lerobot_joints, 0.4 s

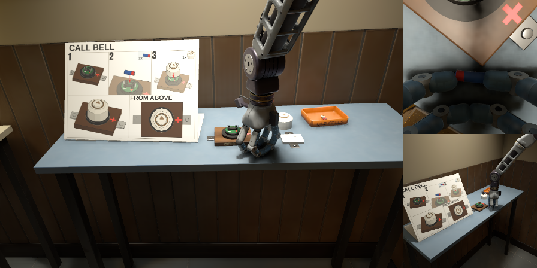R joints -21 51 95 0 33 70, 804 213 1, 0 0 -100, 65 -76 0, 23, tips 18 -19 131, 18 20 130, -18 5 130, -18 -6 129. Torso joints 478. Camera 121 320 456, 86 6 -50, 4 -100 -5
{"j1.pos": -20.9, "j2.pos": 51.1, "j3.pos": 95.4, "j4.pos": -0.2, "j5.pos": 33.4, "j6.pos": 70.3, "grip.pos": 18, "thumb_x.pos": 18.4, "thumb_y.pos": -18.8, "thumb_z.pos": 130.9, "index_x.pos": 18.4, "index_y.pos": 20.0, "index_z.pos": 130.2, "middle_x.pos": -18.4, "middle_y.pos": 5.5, "middle_z.pos": 129.5, "ring_x.pos": -18.4, "ring_y.pos": -6.4, "ring_z.pos": 129.5, "t1.pos": 478.4}

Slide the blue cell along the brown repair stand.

{"j1.pos": -19.3, "j2.pos": 50.7, "j3.pos": 96.1, "j4.pos": 0.0, "j5.pos": 33.0, "j6.pos": 35.4, "grip.pos": 6, "thumb_x.pos": 18.4, "thumb_y.pos": -15.8, "thumb_z.pos": 129.8, "index_x.pos": 18.4, "index_y.pos": 15.0, "index_z.pos": 128.4, "middle_x.pos": -18.4, "middle_y.pos": 1.6, "middle_z.pos": 127.8, "ring_x.pos": -18.4, "ring_y.pos": -2.4, "ring_z.pos": 127.8, "t1.pos": 478.4}
